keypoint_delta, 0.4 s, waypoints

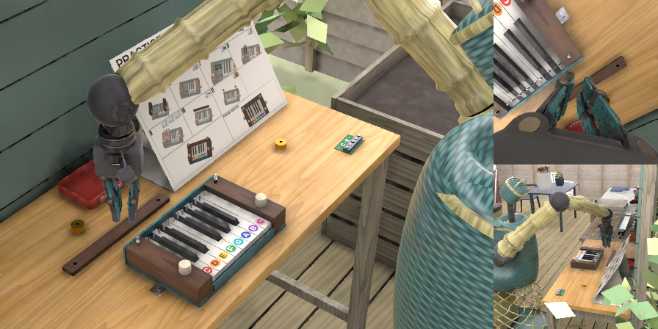R -224 946 1109, -1 100 0, -100 -1 -1, 16. Camera 1049, 0 61 79, 100 0 0

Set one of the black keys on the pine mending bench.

R585502483494501523511501478
